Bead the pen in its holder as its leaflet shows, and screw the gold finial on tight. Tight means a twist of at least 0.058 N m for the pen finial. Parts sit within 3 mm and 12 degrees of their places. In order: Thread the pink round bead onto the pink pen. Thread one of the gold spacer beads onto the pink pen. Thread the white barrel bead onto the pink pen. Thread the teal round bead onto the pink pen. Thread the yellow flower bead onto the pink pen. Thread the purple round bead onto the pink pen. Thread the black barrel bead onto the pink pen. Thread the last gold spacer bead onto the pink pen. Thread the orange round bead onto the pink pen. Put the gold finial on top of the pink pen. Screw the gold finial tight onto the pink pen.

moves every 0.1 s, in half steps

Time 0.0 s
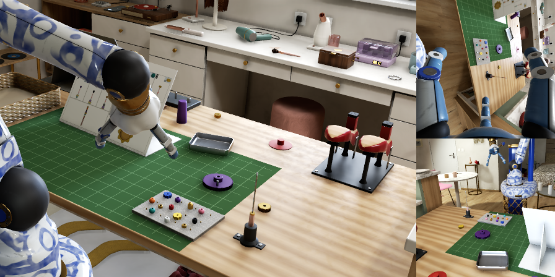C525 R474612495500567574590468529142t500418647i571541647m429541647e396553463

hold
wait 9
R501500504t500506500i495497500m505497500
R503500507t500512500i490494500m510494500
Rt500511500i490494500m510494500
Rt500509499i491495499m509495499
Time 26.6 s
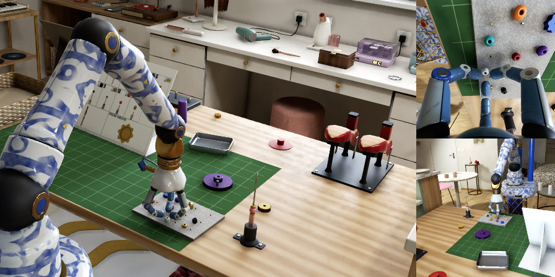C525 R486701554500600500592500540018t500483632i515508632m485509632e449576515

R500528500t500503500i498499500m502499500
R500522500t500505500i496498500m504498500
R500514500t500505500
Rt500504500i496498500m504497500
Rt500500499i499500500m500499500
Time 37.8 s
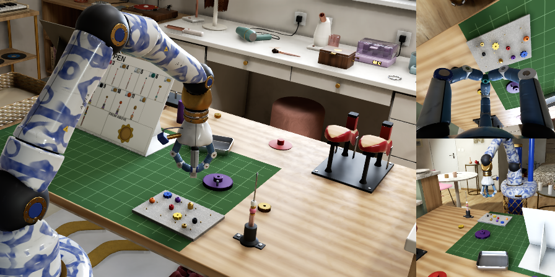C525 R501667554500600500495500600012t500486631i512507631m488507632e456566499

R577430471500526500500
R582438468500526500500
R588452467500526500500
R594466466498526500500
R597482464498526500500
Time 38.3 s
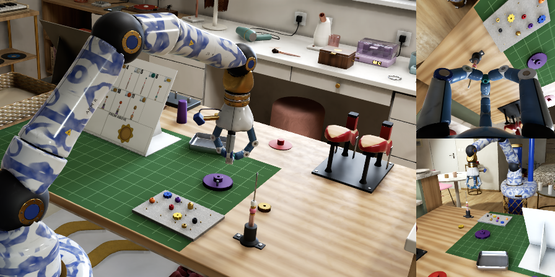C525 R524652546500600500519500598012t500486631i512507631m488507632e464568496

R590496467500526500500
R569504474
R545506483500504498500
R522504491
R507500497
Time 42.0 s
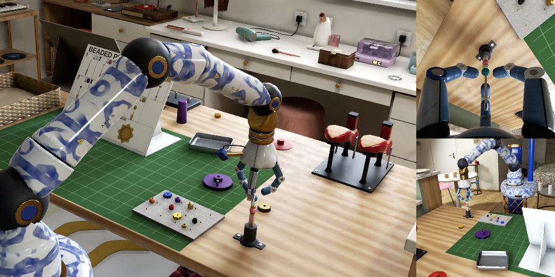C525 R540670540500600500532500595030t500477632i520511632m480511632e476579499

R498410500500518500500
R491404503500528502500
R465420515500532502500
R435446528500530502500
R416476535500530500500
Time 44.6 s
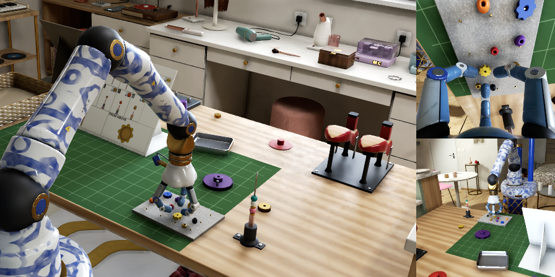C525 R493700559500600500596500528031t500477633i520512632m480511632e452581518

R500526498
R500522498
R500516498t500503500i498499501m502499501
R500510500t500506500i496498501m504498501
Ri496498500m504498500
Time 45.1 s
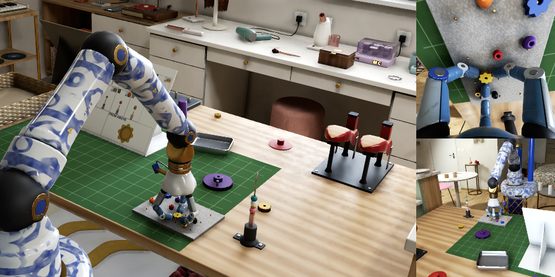C525 R493705559500600500596500528026t500480633i519511633m481511633e453584519

R500504500t500504500i495498500m505498500
Rt500503500i495498500m504498500
Rt500498500i499500500m501500500
Rt500502497i495497496m505497496
Rt500506495i490494492m511494492
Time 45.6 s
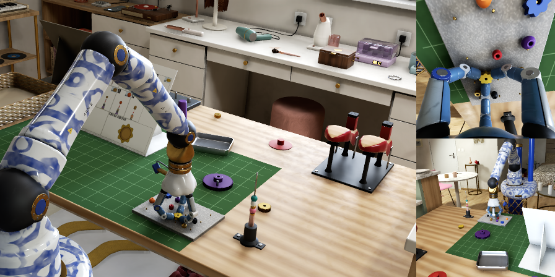C525 R493705559500600500596500528020t500482632i516509632m484509632e453584519

Rt500510494i486492490m514493490
Ri487493492m512493492
R500494500t500508496
R500486500
R500470500
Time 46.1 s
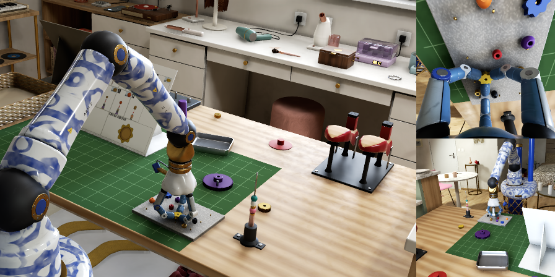C525 R493704559500600500596500528018t500483631i515508631m485508631e453583519

R504454499500498500500t500508495m513494492
R515434494500486500500
R528418488498470500500
R537412485498464500500
R541412484500464500500
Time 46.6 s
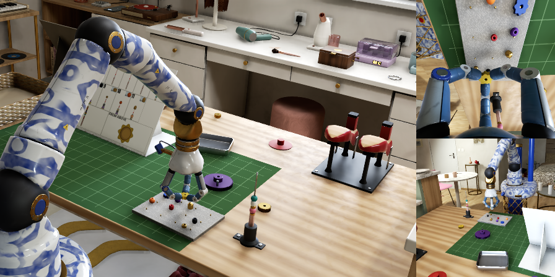C525 R497688557500600500591500542018t500483631i515508632m485508631e453574511

R545414483500464500500
R545416481498462500500
R547416481498462500500
R550418479498464500500
R556424476498464500500
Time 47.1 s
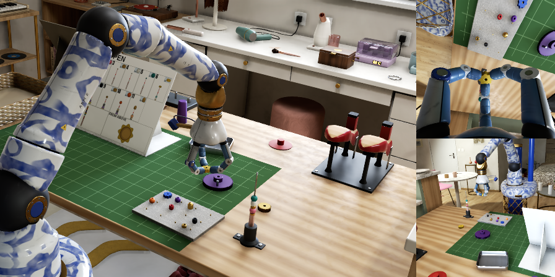C525 R511663552500600500569500573018t500483631i515508632m485508631e456568501

R564432476500464500500
R575448471500464500500
R580464466498464500500
R582482466498464500500
R578498468500466500500
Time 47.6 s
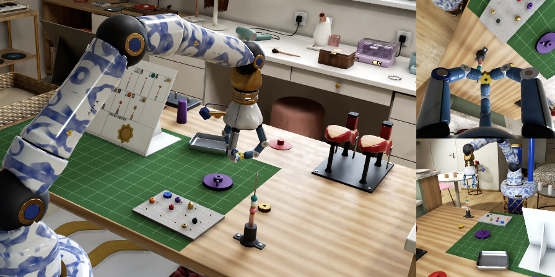C525 R529650544500600500543500590018t500483631i515508632m485508631e467571496

R561506475500478500500
R539504484
R517502495
hold
R500500500500500498500
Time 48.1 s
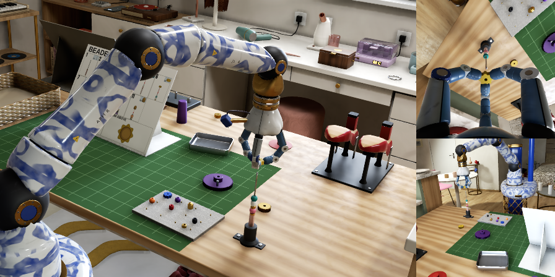C525 R540651540499600500531500595018t500483631i515508632m485508631e473575496

hold
hold
R498516502
R496530501
R498528502
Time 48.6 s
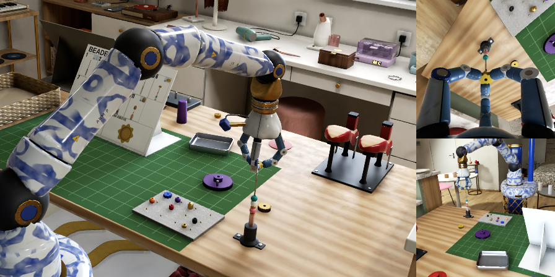C525 R540654540500600500531500595018t500483631i515508632m485508631e473575496

R500518500
R500514500
R500516500
R500524500
R500534500
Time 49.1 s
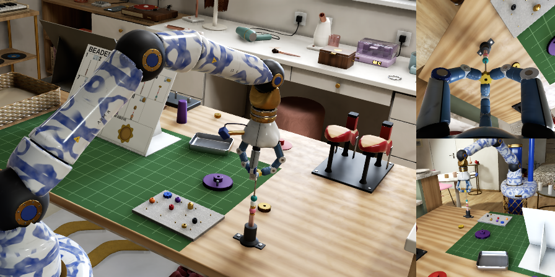C525 R540659540500600500531500595018t500483631i515508632m485508631e474577497

R500546500
R500552500
R500548500
R500538498
R500520500
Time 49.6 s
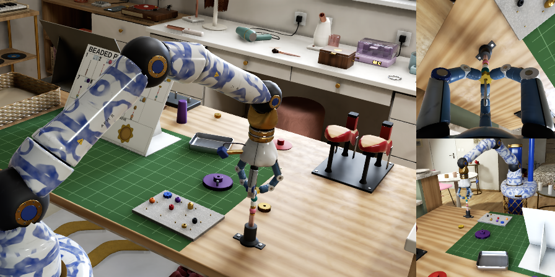C525 R540672540500600500531500595018t500483631i515508632m485508631e476580499

R500508500
hold
hold
Rt500506497i491494494m510495494
R500500500t500502499i497498498m504498498
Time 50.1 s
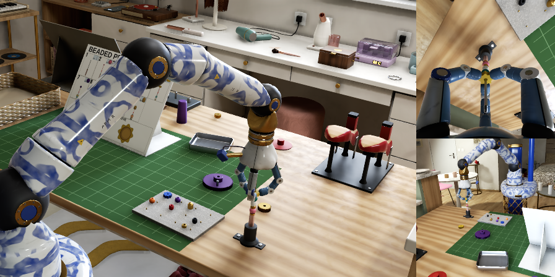C525 R540673540500600500531500595018t500483631i515508632m485508631e476580499

Rt500499500i500501500m499500500
Rt500499500i501501500m499501500
Rt500498500i501501500m498501500
R500498500t500498500i502501500m498501500
R500486500t500497500i503501500m498502500
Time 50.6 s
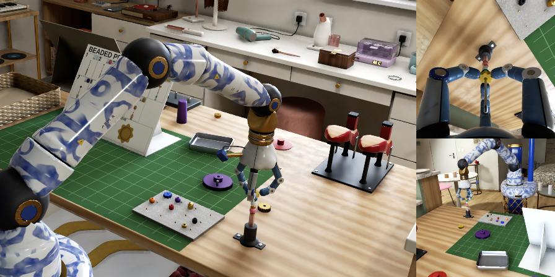C525 R540672540500600500531500595024t500480632i517510632m482509632e476580499

R500470500i502501500
R500446500500496500500t500498500i502501500m499501500
R498424500500492500500t500500501i500501501
R491408507500484500500t500503500i497499499m503499499
R479410517500478500500t500502500i498499500m501500500
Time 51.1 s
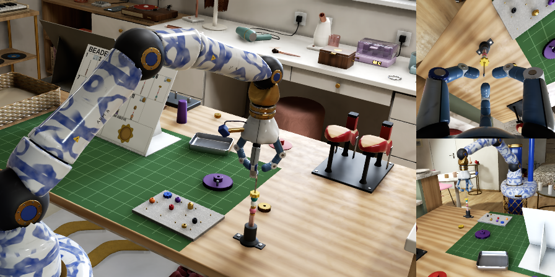C525 R539654541500600500522499597025t500480632i518510632m482510632e473575496

R454438537500474502500t500502499i497498498m503499499
R431470556498474502500t500499501i500500501m500500501
R421500565498474500500
R421524565500474500500
R426544561500474500500
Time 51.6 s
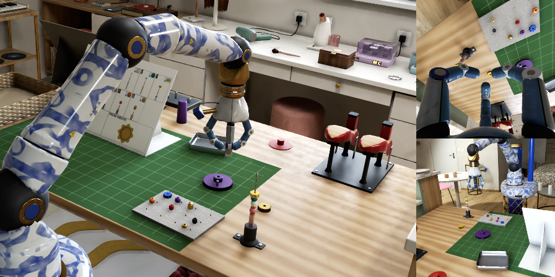C525 R522651554500600500500500600024t500480633i517510633m483510632e465571499

R433558556500476500500
R437568551500476502500
R442574546500474502500
R445576544502474500500
R444578546502474500500
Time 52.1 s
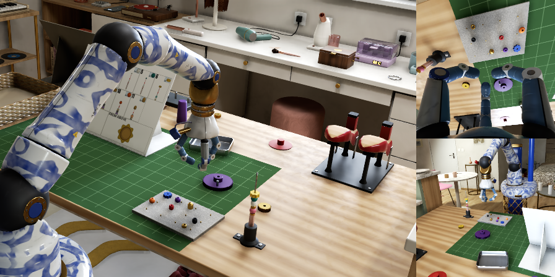C525 R504671569500600500474500597024t500480633i517510633m483510633e462576507

R447580544502474500500
R449582541502474500500
R456584534500476498500
R465582527500478498500
R479564517502486500500
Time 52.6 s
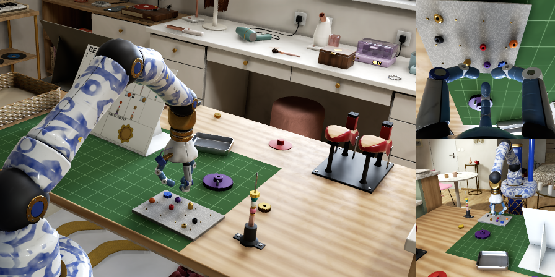C525 R492693579500600499453501589024t500480633i517510633m483510633e461587517

R493542505
R500520500
hold
R500500500
hold
hold
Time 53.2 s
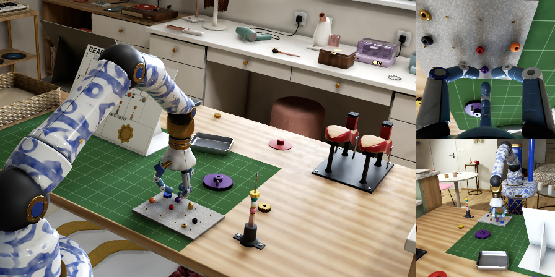C525 R492698579500600500453500588024t500480633i517510633m483510633e462590519

R502510500
R504522501
R504530501
R502530500t500503500i497499500m502499500
R500522500t500505500i495497500m504497500
